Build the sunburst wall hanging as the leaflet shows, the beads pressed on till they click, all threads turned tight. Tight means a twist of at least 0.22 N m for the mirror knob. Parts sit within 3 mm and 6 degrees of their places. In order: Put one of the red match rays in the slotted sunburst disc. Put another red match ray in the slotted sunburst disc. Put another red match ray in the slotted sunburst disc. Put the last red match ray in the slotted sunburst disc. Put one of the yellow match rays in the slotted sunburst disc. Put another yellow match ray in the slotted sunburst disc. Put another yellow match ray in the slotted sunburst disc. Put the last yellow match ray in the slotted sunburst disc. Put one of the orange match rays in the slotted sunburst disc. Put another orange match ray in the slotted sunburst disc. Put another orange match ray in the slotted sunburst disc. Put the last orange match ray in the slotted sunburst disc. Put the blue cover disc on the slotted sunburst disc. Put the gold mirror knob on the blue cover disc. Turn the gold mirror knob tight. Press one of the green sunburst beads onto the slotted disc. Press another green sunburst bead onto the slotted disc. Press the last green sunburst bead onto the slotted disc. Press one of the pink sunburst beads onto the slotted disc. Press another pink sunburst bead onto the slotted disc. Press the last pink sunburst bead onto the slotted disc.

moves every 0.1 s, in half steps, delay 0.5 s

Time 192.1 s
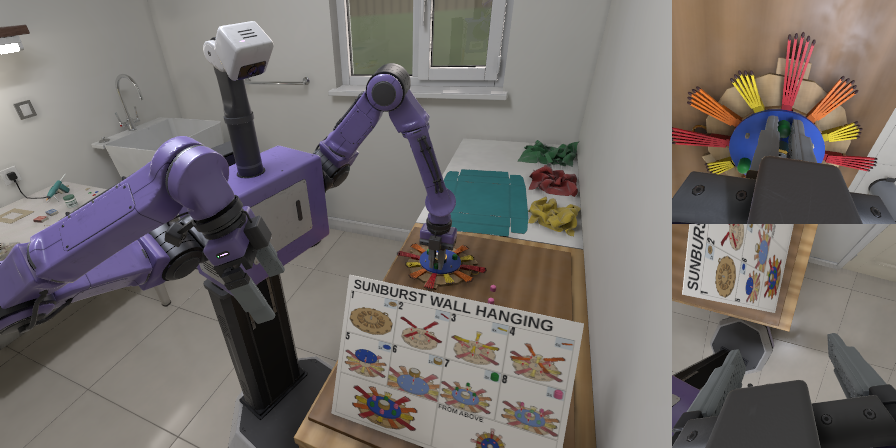C531 R463599365531595499498500400094e372584357 L556686484500600500410500545015e523554490

L500510500
L500504500499502501510
L500502500499502501508
L500500500
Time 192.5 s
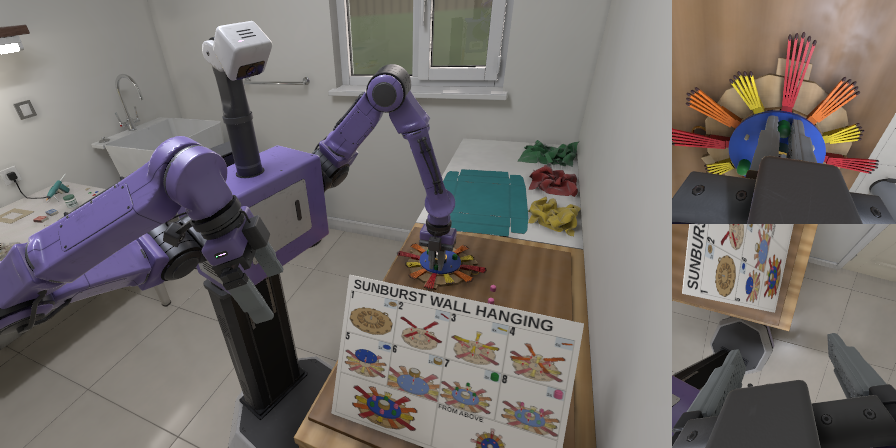C531 R463598365531595499498500400094e372584356 L556687484501600500410501544015e524555490

L500494500500500500500
hold
hold
hold
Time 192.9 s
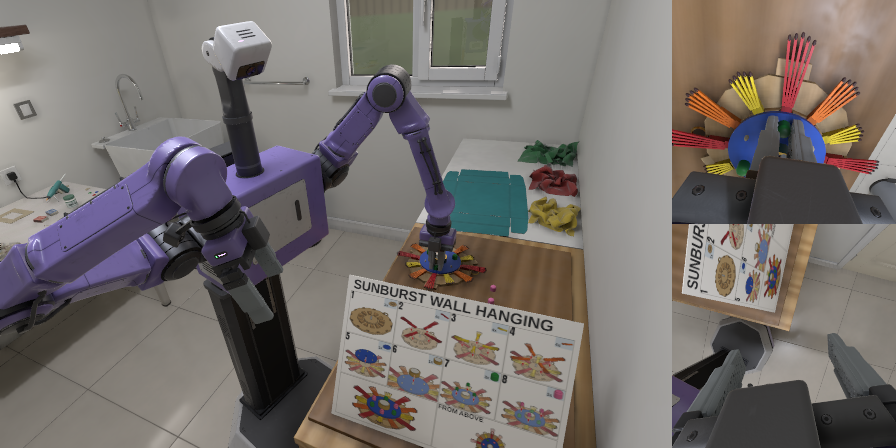C531 R463599365531595499498500400094e372584357 L556688484500600500411500545023e524555490

hold
hold
hold
hold
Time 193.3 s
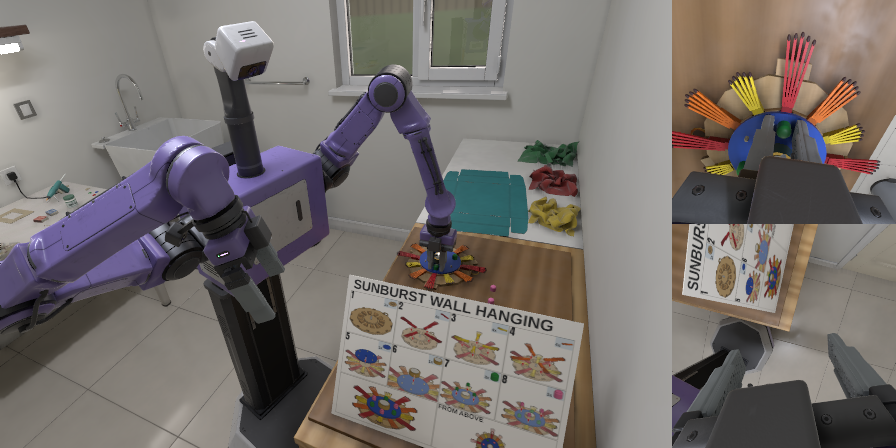C531 R463598365531595499498500400094e372584357 L556687484500600500411500545023e524555490

L500486500
L501472499
L507462493
L516460482500500500505
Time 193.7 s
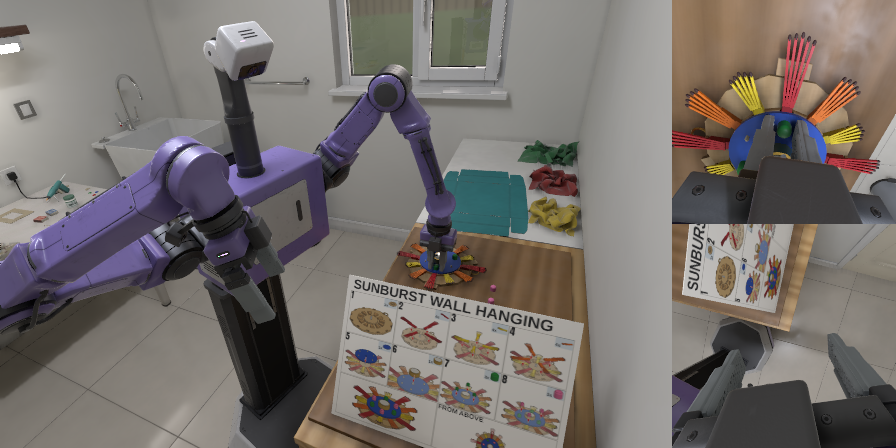C531 R463599365531595499498500400094e372584357 L556687484500600500411500545023e524555490

L533470462
L551482444e499512462
L573492420500498500500
L588498402
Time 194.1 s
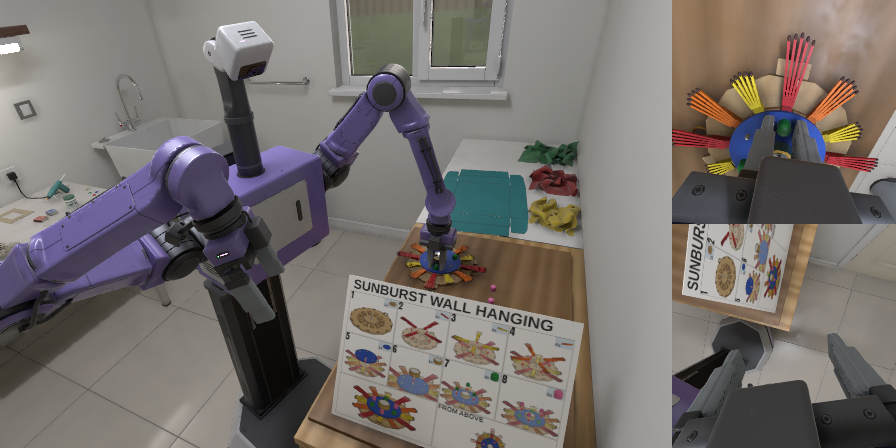C531 R463599365531595499498500400094e372584357 L556686484500600500411500545023e523554490

L600506387
L601516383
L593526394
L578532409
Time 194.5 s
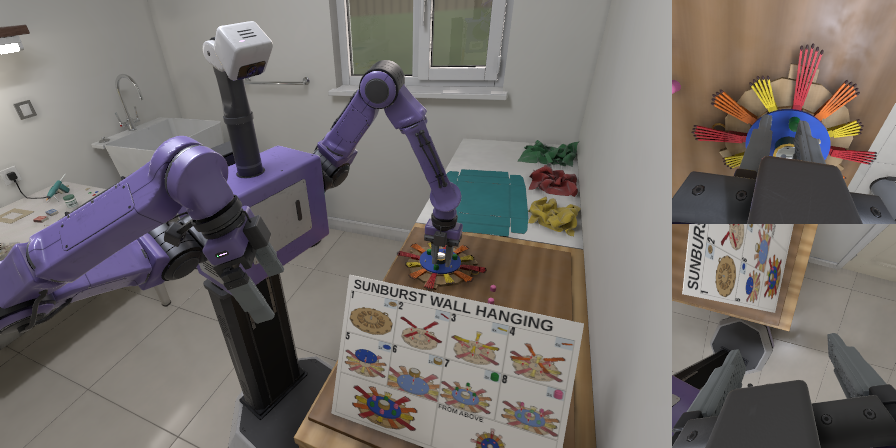C531 R463598365531595499498500400094e372584356 L561680479500600500411500545028e520554486

L558530434499498499500e529562463
L540524455
L523514475
hold
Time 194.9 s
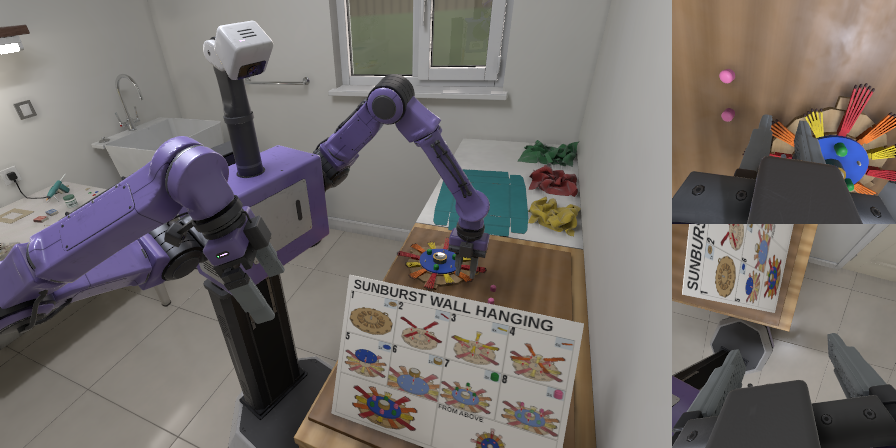C531 R463599365531595499498500400094e372584356 L576681462500600500410500544028e526563477

hold
L501500499500500500500
hold
hold
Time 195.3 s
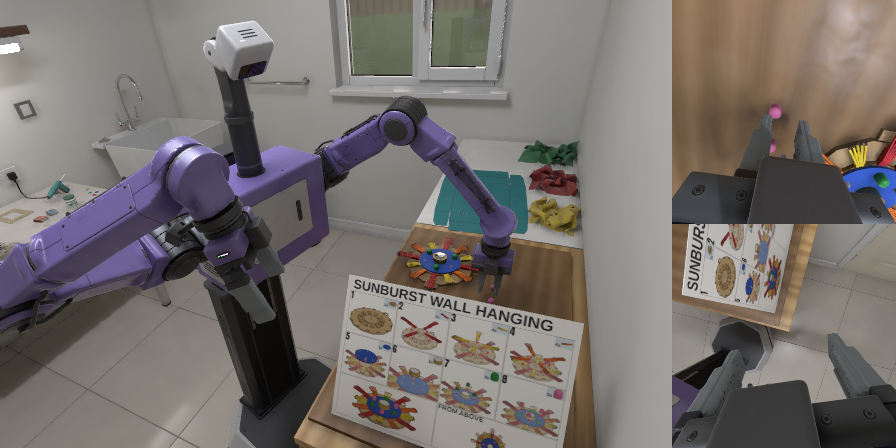C531 R463599365531595499498500400094e372584356 L585686451500600500410500544028e530572472

hold
L500514500
L501526499
L501536499
L500536500
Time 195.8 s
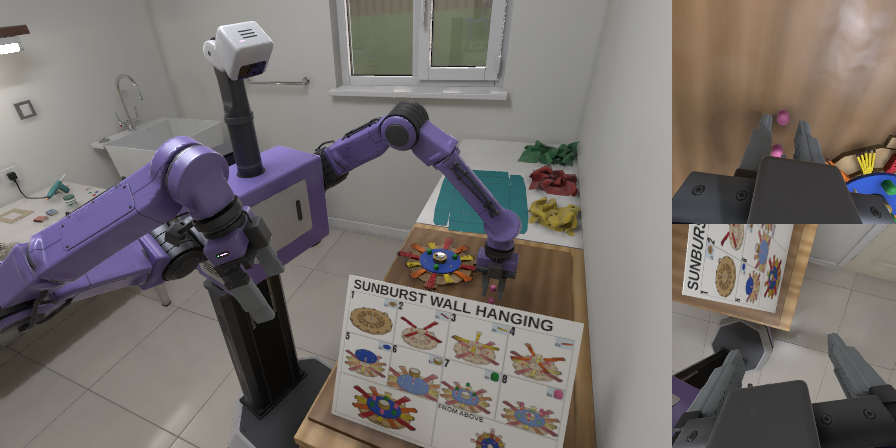C531 R463599365531595499498500400094e372584357 L585686450500600500410500544028e530572472

L500528500
L500516500500500500472
L500508500
hold
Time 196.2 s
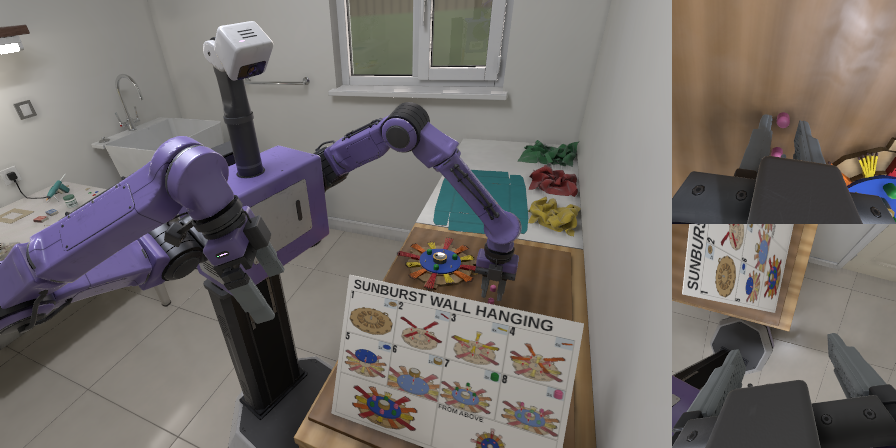C531 R463599365531595499498500400094e372584357 L585689450500600500410500544028e531574471

hold
hold
hold
L500488500
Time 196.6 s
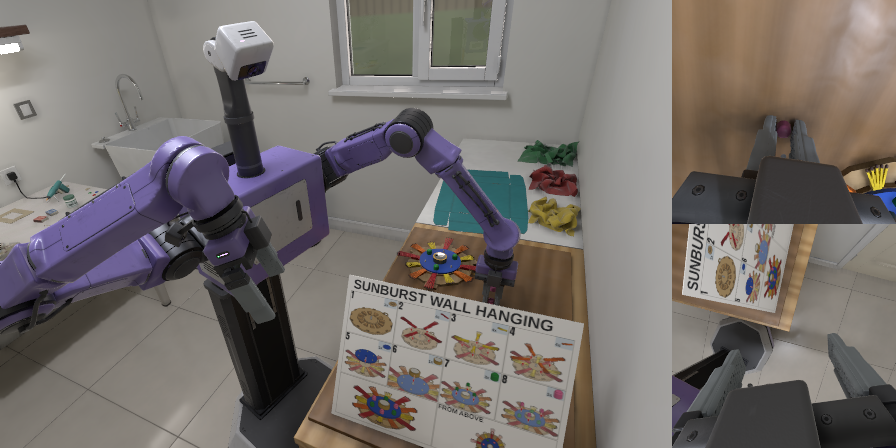C531 R463599365531595499498500400094e372584357 L586693450500600500410500544015e532576471

L500472503
L497448511
L493432524
L481436547
L473452572
L461472603e481442549
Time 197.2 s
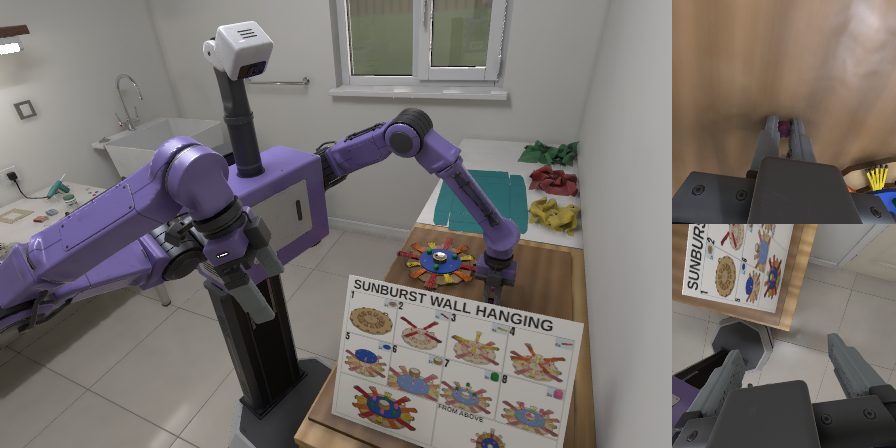C531 R463599365531595499498500400094e372584357 L586692450500600500410500544015e532576471

L454486627500502500500e484444561
L447494643e487448569
L444498648
L443498650
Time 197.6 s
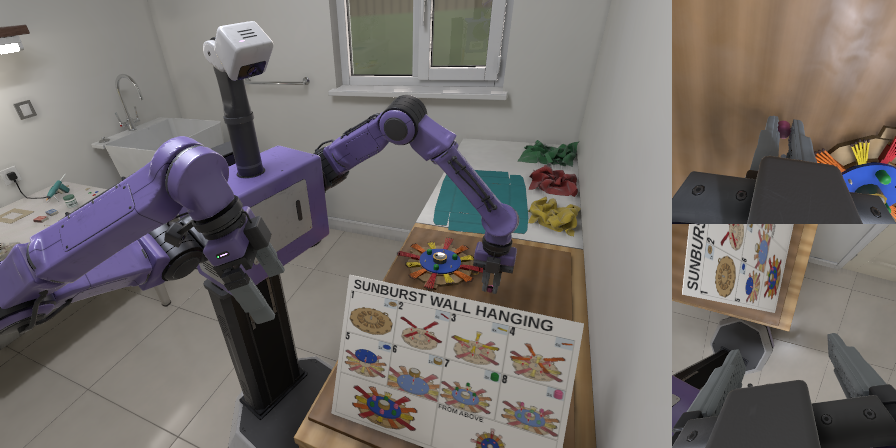C531 R463599365531595499498500400094e372584357 L584682456500600500410500544015e529567476

L444500648
L448502633501502501500
L454506613
L466510585
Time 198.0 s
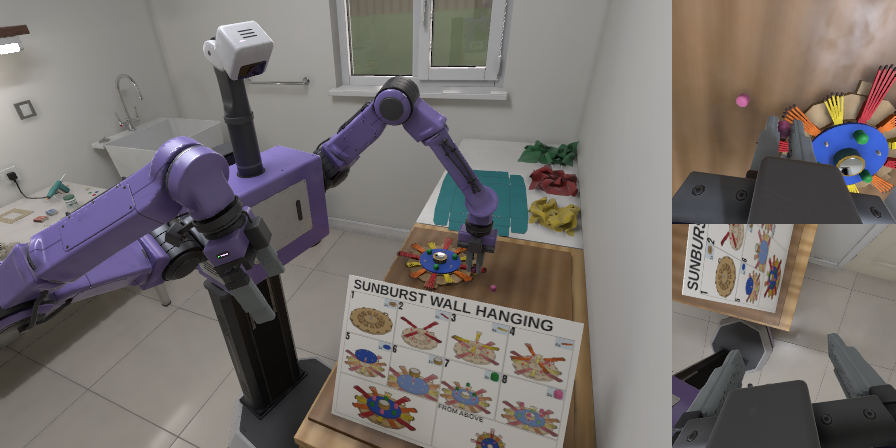C531 R463599365531595499498500400094e372584356 L577680476500600500410501544015e527559486

L476512558
L487510532
hold
hold
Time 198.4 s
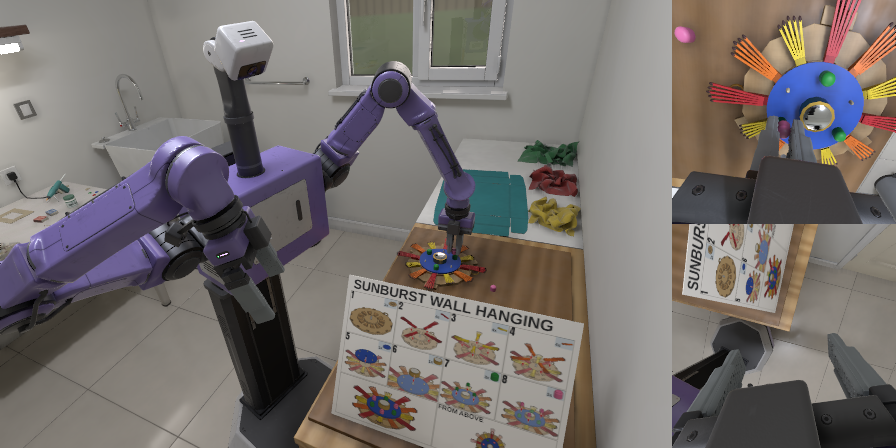C531 R463599365531595499498500400094e372584356 L569681497500600499411500545015e526554499

hold
hold
L501512501
L501522501
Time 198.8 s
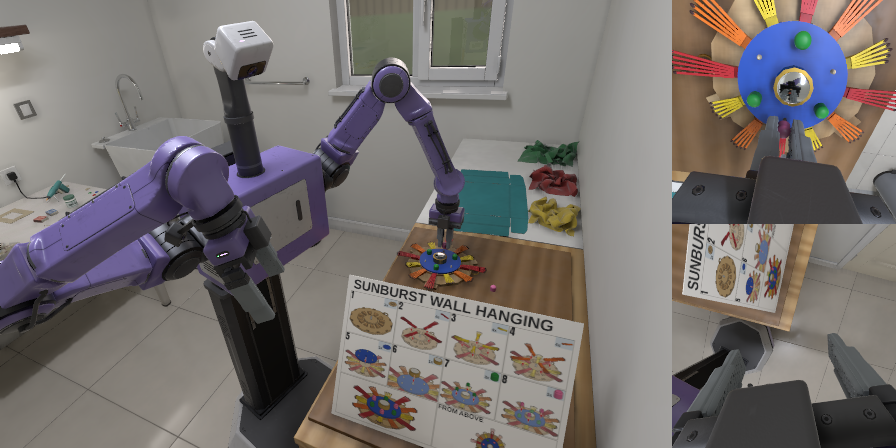C531 R463599365531595499498500400094e372584356 L566682504500600500411500545015e526553504

L501526501
L501522501
L501516501
L500512500
L500512500
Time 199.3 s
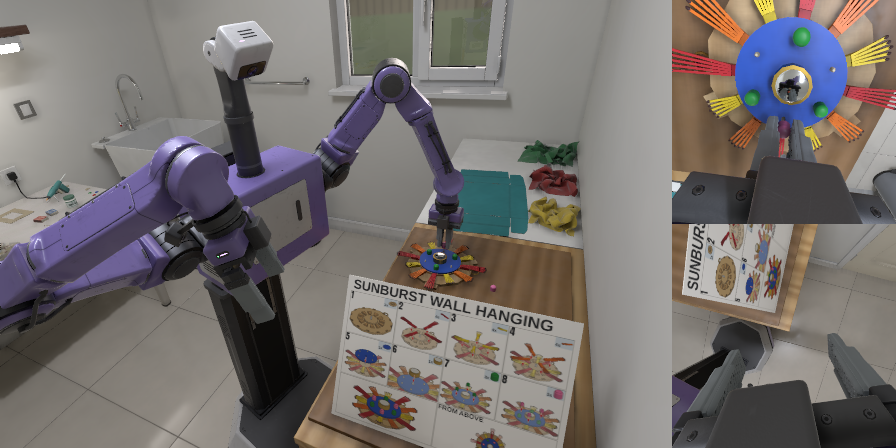C531 R463599365531595499498500400094e372584356 L566683505500600500411500545015e527554504

L500514500
L500514500
L500516500
L501518501
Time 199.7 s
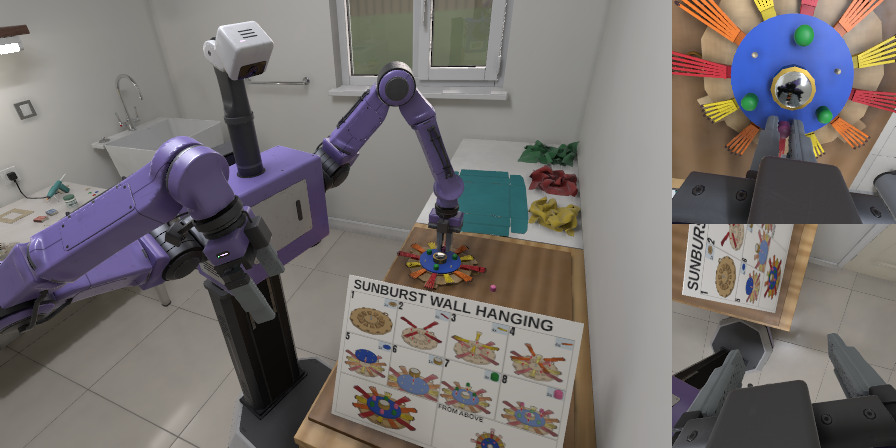C531 R463599365531595499498500400094e372584356 L566686505500600500411500545015e530556504

L501516501
L501510501
L501504501499500501510
L501502501499500501508
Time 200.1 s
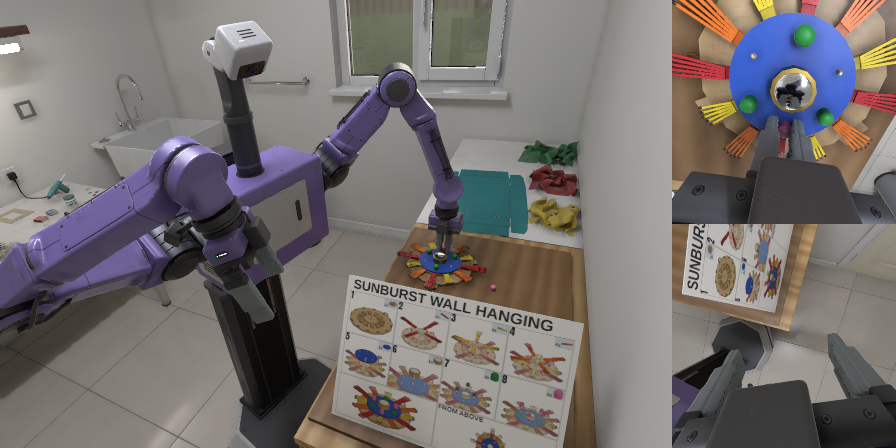C531 R463599365531595499498500400094e372584356 L566687505500600500411500545015e530557504

L501498501
hold
hold
hold
